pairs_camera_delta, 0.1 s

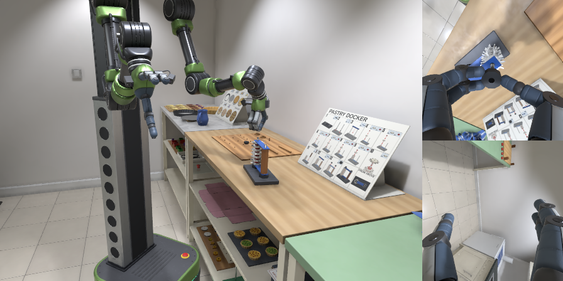R -126 -76 679, 40 65 -65, 21 -75 -62, 126, tips 0 -75 146, 12 74 147, -12 74 147. L 203 -44 1274, -1 96 26, 59 -21 78, 21, tips 0 19 129, 12 -19 131, -12 -18 131. Base. Camera 482, 1 -96 -26

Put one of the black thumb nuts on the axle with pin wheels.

R: position x=+0 y=+0 z=+0 rotation rx=+0.1 ry=+0.0 rz=+0.0 index index_x=+0 index_y=+0 index_z=+0 middle middle_x=+0 middle_y=+0 middle_z=+0 | L: position x=+0 y=+13 z=+4 rotation rx=+0.1 ry=-9.2 rz=-2.5 grip=-15 thumb thumb_x=+0 thumb_y=-4 thumb_z=-2 index index_x=+0 index_y=+4 index_z=-2 middle middle_x=+0 middle_y=+3 middle_z=-1 | base forward=+0 left=+0 turn_left=+0.0
